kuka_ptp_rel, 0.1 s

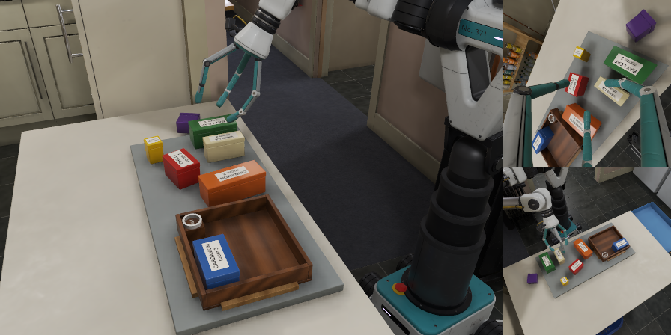R joints 115 79 -96 126 -108 81 58, 524 -325 169, 54 -10 -83, -82 14 -55, 81, tips 0 -47 200, 41 23 199, -40 23 200. Torso joints 288. Base. Camera 920 570 645, -40 -73 -55, -88 48 -1

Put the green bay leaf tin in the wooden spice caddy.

PTP_REL {A1 -0.12, A2 3.55, A3 0.74, A4 0.22, A5 0.69, A6 -0.23, A7 -3.43}
GRIP(80.9)
